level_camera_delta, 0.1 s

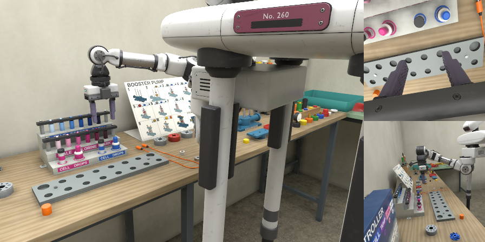R -287 259 937, 0 100 1, 78 0 63, 57. Base. Camera 1292, 0 28 96, 100 0 0

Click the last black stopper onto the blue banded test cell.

R523474472499500499533 B500500500
